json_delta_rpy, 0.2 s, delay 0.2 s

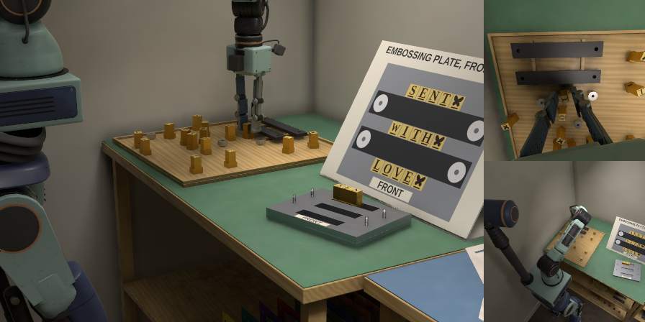R 576 168 46, -1 0 -100, 27 -96 0, 32. Base. Camera -292 -1476 498, 44 85 -28, 89 -46 -2

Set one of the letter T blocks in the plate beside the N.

{"arm": {"grip": 0.00}}
